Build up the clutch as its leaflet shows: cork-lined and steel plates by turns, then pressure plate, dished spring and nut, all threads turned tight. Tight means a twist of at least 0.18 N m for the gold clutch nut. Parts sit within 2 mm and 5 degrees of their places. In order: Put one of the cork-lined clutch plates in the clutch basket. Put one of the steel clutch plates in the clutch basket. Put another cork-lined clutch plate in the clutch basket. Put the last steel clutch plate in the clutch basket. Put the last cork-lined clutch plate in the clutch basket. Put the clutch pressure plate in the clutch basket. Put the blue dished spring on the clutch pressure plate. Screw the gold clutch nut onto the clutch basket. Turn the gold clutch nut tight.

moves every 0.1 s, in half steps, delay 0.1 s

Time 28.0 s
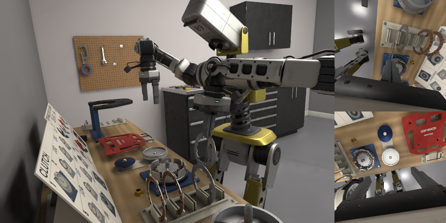C512 R480537472500600499455500589110e471475543 L527557413478597494411477461001e592510367

L463498542491510536500
L461514525492510534500
L453522514492510534500
L445524511491510536500
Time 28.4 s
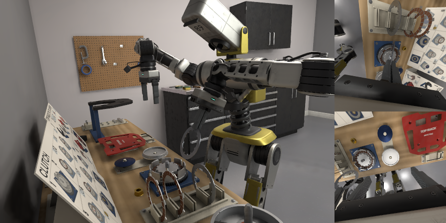C512 R480537472500600499455500589110e471475543 L520556423453587490418452470001e585512368

L446528509491510536500
L452530507491510536500
L462530508491510536500
L474532512491510536500
